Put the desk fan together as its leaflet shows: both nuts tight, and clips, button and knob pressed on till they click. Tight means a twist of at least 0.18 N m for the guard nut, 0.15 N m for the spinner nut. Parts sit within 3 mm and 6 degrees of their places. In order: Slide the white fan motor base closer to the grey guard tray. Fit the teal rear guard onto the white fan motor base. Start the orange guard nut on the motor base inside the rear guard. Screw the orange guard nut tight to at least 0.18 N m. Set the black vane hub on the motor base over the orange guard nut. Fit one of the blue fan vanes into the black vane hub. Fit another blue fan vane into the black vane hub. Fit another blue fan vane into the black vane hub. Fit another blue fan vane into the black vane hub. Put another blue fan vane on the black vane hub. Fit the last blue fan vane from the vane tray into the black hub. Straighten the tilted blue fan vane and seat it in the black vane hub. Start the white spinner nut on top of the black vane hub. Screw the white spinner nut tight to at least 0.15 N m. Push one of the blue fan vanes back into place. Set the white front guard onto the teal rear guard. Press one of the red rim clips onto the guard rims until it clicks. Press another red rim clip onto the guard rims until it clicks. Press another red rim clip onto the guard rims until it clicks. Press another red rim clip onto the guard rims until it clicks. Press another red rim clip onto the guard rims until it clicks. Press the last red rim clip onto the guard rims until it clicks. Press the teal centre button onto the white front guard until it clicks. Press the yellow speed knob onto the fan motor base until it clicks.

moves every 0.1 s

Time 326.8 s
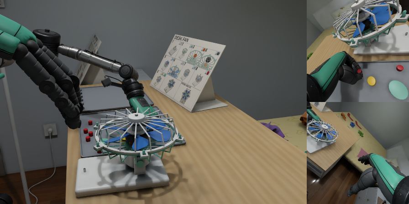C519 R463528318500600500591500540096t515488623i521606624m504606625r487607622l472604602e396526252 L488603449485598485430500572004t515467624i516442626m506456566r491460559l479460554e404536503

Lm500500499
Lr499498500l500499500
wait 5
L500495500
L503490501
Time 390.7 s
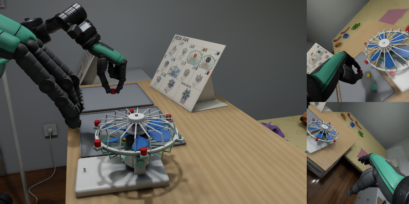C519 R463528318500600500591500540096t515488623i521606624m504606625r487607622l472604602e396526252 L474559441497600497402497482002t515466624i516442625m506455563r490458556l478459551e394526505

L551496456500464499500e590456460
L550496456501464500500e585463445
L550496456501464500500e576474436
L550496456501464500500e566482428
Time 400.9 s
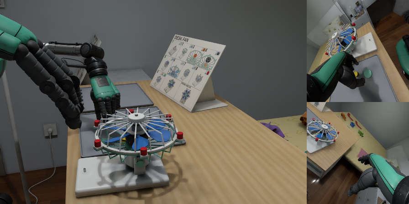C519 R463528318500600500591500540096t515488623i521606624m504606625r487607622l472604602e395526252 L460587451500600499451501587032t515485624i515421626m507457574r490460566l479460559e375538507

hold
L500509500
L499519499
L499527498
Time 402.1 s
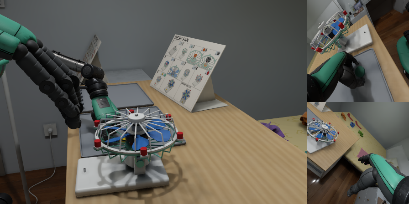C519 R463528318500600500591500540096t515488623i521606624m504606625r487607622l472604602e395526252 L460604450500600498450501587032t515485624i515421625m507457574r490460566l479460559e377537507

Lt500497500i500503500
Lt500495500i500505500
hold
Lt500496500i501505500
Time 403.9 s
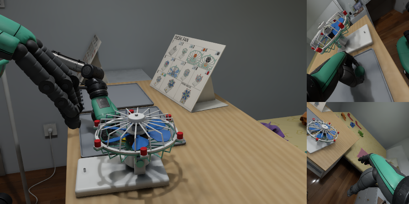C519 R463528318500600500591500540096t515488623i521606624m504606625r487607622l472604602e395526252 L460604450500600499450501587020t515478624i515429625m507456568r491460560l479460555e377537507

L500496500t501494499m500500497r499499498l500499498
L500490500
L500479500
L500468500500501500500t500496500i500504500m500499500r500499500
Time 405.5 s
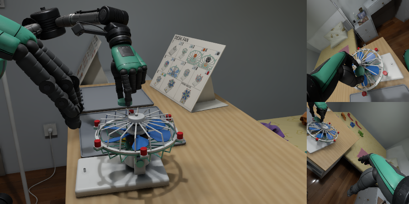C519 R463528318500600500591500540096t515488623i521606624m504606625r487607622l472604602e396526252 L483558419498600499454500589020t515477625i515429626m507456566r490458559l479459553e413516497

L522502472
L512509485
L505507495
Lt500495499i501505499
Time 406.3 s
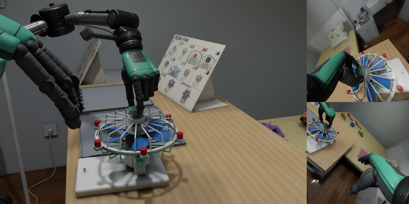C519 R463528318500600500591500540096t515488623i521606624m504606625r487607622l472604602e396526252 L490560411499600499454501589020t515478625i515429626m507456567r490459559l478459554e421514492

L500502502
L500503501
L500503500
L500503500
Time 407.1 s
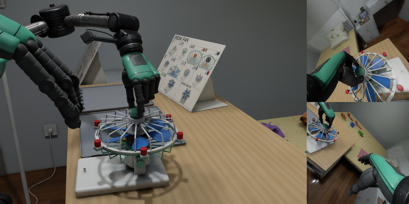C519 R463528318500600500591500540096t515488623i521606624m504606625r487607622l472604602e396526252 L490562411499600499454501589020t515478625i515429626m507456567r490459560l478460554e421515492

hold
hold
L500499500
hold
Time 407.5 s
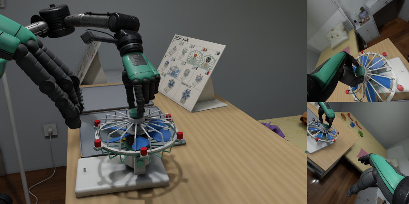C519 R463528318500600500591500540096t515488623i521606624m504606625r487607622l472604602e396526252 L490562411499600499454501589020t515478625i515429626m507456567r490459560l478460554e421515492

hold
L500497500
L500495500
hold
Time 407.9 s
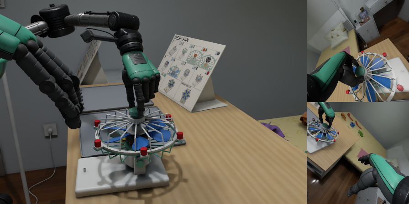C519 R463528318500600500591500540096t515488623i521606624m504606625r487607622l472604602e396526252 L490561411499600499454501589020t515478625i515429626m507456567r490459560l478460554e421515492

hold
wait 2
L499500500
L499501500500501499500
L499502500
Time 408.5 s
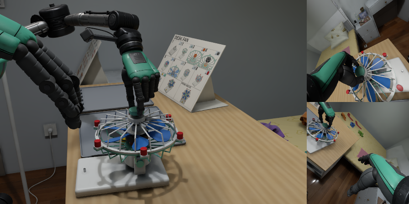C519 R463528318500600500591500540096t515488623i521606624m504606625r487607622l472604602e396526252 L490561411500600499454501589020t515478625i515429626m507456567r490459560l478460554e421515492

L500502500
L500502500
hold
L499501500
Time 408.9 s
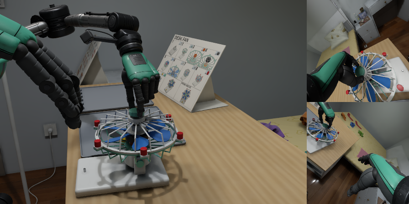C519 R463528318500600500591500540096t515488623i521606624m504606625r487607622l472604602e396526252 L490562411500600499455501589020t515478625i515429626m507456567r490459560l478460554e421515492

L500502500
L500502500
L500502500
hold
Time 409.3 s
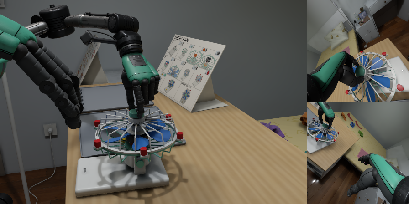C519 R463528318500600500591500540096t515488623i521606624m504606625r487607622l472604602e396526252 L490562411500600499455501589020t515478625i515429626m507456567r490459560l478460554e421516492

L500502500
L500502500
hold
L500499500
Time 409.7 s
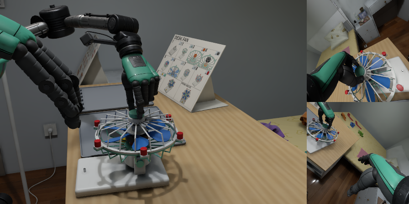C519 R462528318500600500591500540096t515488623i521606624m504606625r487607622l472604602e396526252 L490563411500600499455501589020t515478624i515429626m507456567r490459560l478460554e421516492

hold
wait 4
L500502500
L500503500t502494499m500500501l501500501
L500503500
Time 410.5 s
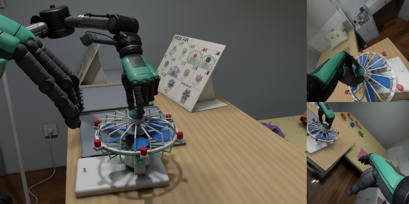C519 R463528318500600500591500540096t515488623i521606624m504606625r487607622l472604602e396526252 L490563411500600499455501589020t515478625i515429626m507456567r490459560l478460554e421516492

L500504500t501492499i500507499m500499500r500499499l500499500
Lt501491498m500499498l500499499
Lt501490498i501509498m500500497r500499498l500499498
L500501500t501489498i501510498m500500497r500499497l500499498
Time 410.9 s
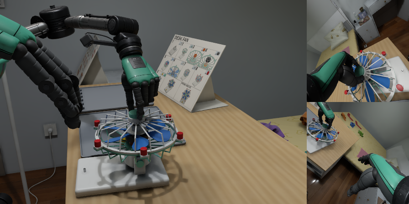C519 R462528318500600500591500540096t515488623i521606624m504606625r487607622l472604602e396526252 L490564411500600499455501589020t516477624i515430626m507456566r490458559l478459554e421516492

L500500500t500488498i501511498m500500497l500499498
L500498500m500499498
L500497500r499499499l500500499
Lt501489498i502510498
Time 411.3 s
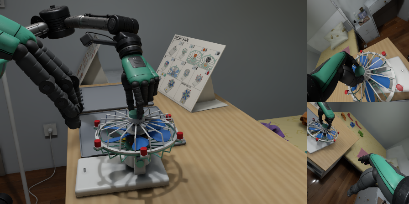C519 R463528318500600500591500540096t515488623i521606624m504606625r487607622l472604602e396526252 L490563411500600499455501589020t516477625i514430626m507455563r490457557l478458552e421516492

Lt500493499i501506499r500500499
Lt500494499i501505499m500501502r500501501l501501501
Lr500501502l501501502
Lm500501503
Lr500501502
hold
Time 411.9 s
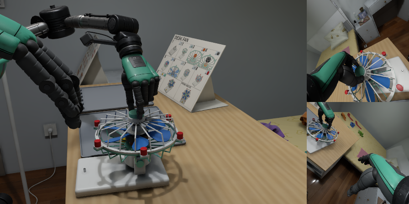C519 R463528318500600500591500540096t515488623i521606624m504606625r487607622l472604602e396526252 L490563411500600499455501589020t516478625i515429626m507456566r490458559l479459553e421516492

hold
Lt500497499i500503499
Lt501500500i500501500r500499499
Lt500501500i500499500
Lt500501500i500498500
Lt500502500i500497500
Lt500503500i500497500
Lt499505500i500495500m500500503r500501503l500500502
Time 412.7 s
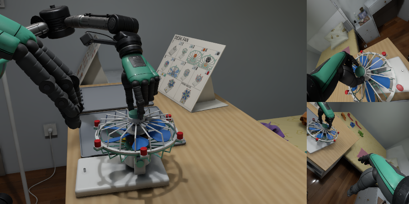C519 R463528318500600500591500540096t515488623i521606624m504606625r487607622l472604602e396526252 L490563411500600499455501589025t516481625i515425626m507456567r490458559l479459553e421516492

L500500500t499504500m500500505r500502503l500501504
Lt499502500i500498500m500500506r500502504
Lr500502503l501502503
L500494500m500500503r500500502l501501502
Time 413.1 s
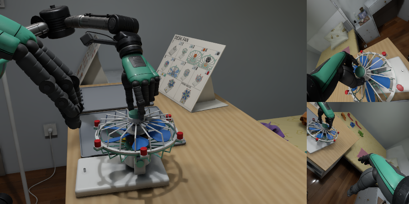C519 R463528318500600500591500540096t515488623i521606624m504606625r487607622l472604602e396526252 L490563411500600499455501589030t515484625i515423626m507456573r490460563l479461558e421516492

L500483500500500501500r500500502
L498475509499501503500r500500502l500500501
L496474526497503505500r500500502
L493480545496504507500
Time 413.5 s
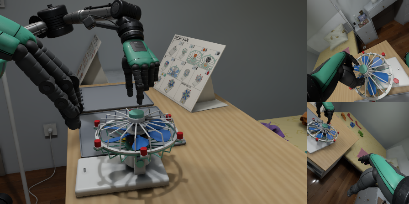C519 R463528317500600500591500540096t515488623i521606624m504606625r487607622l472604602e396526252 L489553418495600496457501590030t515484625i515423626m507456574r490460566l479461559e419515493

L490490559496505509500e479509514
L489500566496506510500e480510513
L489508567496506511500e484511510
L491525559496507512500t500499500i500502500e492513506
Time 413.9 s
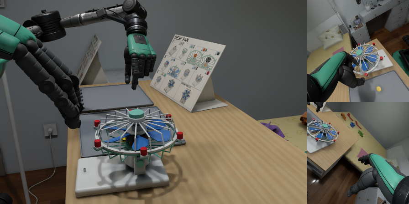C519 R462528318500600500591500540096t515488623i521606624m504606625r487607622l472604602e396526252 L484554444481598491464501593030t515484625i515423626m507456574r490460566l479461559e411520499

L494544544496507513500t500494499i501506499m500500499r500500499e501513501
L497559527497507512500t500497500i500503500m499500500r500499500e510515497
L499565512497506511500i500503500e517514493
L500559503498505509500t500495499i500506499m500500499r500500499l500499499
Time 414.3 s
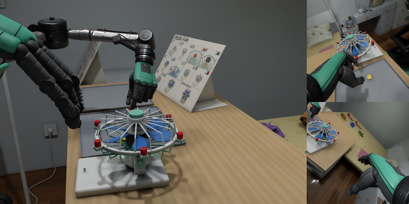C519 R463528318500600500591500540096t515488623i521606624m504606625r487607622l472604602e396526252 L483578454465593489472501596024t515481625i515427626m506456574r490459566l479461559e414526498

L501544500499503506500t500499500i500502500m500500501r500500501l500500501
L500527499500502503500t500495499i500505499m500500499r500500499l501500500
L500511500t500501500i500497500m500500501r500500501l501500501
Li500498500
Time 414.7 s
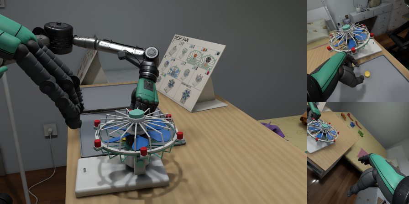C519 R463528318500600500591500540096t515488623i521606624m504606625r487607622l472604602e396526252 L483588454460591490475500597019t515477624i515430625m506457573r490460565l479461559e419529495

hold
hold
L496508499
L492517498
L490523497
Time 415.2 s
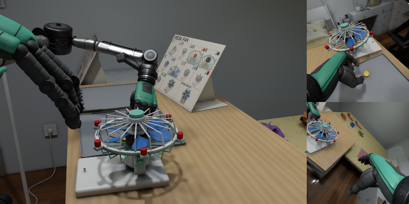C519 R463528318500600500591500540096t515488623i521606624m504606625r487607622l472604602e396526252 L481591454461591490475500597022t515479624i515428625m506457574r490460566l479461560e418530496

L490523497500499500500
L491521498
L493516499
L494513499e499500501
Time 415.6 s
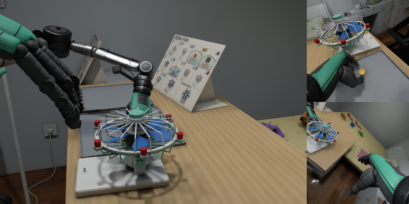C519 R463528318500600500591500540096t515488623i521606624m504606625r487607622l472604602e396526252 L478600453461591490474499597022t515479624i515428625m506457574r490460566l479461560e416533497

L494511498
L497506499
hold
hold
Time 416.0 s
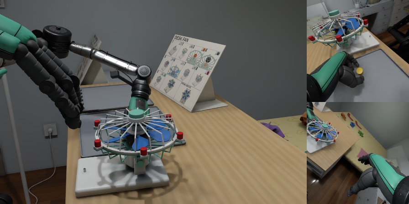C519 R463528318500600500591500540096t515488623i521606624m504606625r487607622l472604602e396526252 L476603453461591490474500597022t515479624i515428625m506457574r490460566l479461560e416533497

Lt500498500i500502500
Lt500496500i500504500
hold
Lt500497500i500504500
Lt500497500i500504500
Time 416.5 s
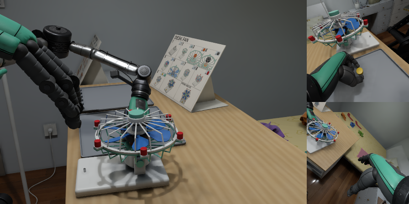C519 R463528318500600500591500540096t515488623i521606624m504606625r487607622l472604602e396526252 L476603453461591490474500597015t515475624i515432625m506457574r490460566l479461560e416533497

Li500504500
Lt500497500i500504500
Lt500497500i500504500
Lt500497500i500504500
Lt500499500i500502499
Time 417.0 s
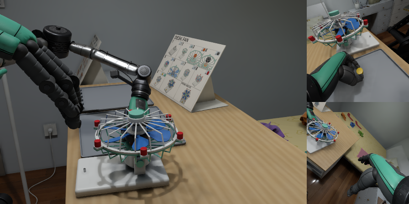C519 R463528318500600500591500540096t515488623i521606624m504606625r487607622l472604602e396526252 L476603453461591490474500597011t515472624i515436626m506457574r490460566l479461560e416533497

Lt500495499i500506498m500500498r500500498l500500499
Lt500491498i501510497m500500497r500500497l500500497
Lt500489497m500500497
Lt501488497i502510497m500500497r500500497l501500497
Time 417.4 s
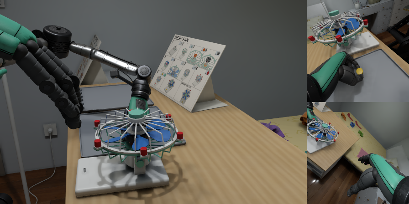C519 R463528318500600500591500540096t515488623i521606624m504606625r487607622l472604602e396526252 L476603453461591490474500597010t515472624i515437625m506456571r490460563l479461557e416533497

Lm500500497r500500497l501499497
Lm500500497
Lm500500497r500500497l500500498
L500499500m500500497r500500497l500500498
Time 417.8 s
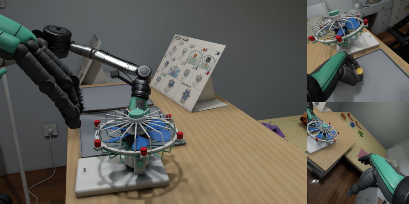C519 R463528318500600500591500540096t515488623i521606624m504606625r487607622l472604602e396526252 L476603453461591490474500597010t515471624i516437625m506456568r491460560l479460554e416533497

L501495500
L503490503m500500497r499499498l500499498
L500488516
L496485528500501500500
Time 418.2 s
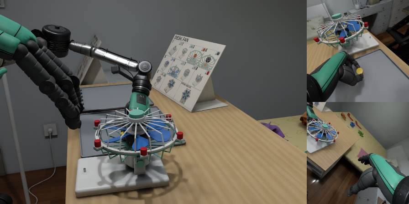C519 R463528317500600500591500540096t515488623i521606624m504606625r487607622l472604602e396526252 L477599457461591490474500597010t515471624i516437625m507456564r490459558l479459552e415532498

L494468528500504500500m500499498r500499499l500499499
L495449519500506500500
L496437507500508500500e497483501
L496436494500511501500r500499499
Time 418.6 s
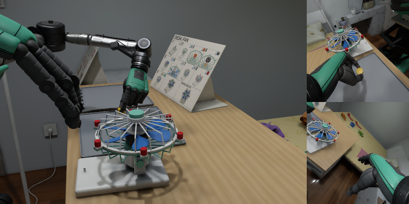C519 R463528318500600500591500540096t515488623i521606624m504606625r487607622l472604602e396526252 L475578463461592493483501599010t515471624i516437625m507455563r490458557l478459551e411528500

L489445475500517501500
L481461458501522501500
L475482446501525501500
L472498439500527501500e518493489
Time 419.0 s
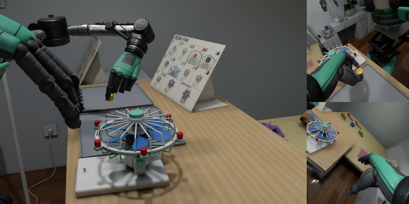C519 R463528318500600500591500540096t515488623i521606624m504606625r487607622l472604602e396526252 L466565446460591506514499599010t515471624i516437625m507455563r490458556l478459551e415524497

L470507436499530501500e526492483
L469509436499534501500e533492476
L469510436500538500500e541495467
L469510437500542500500e545494457
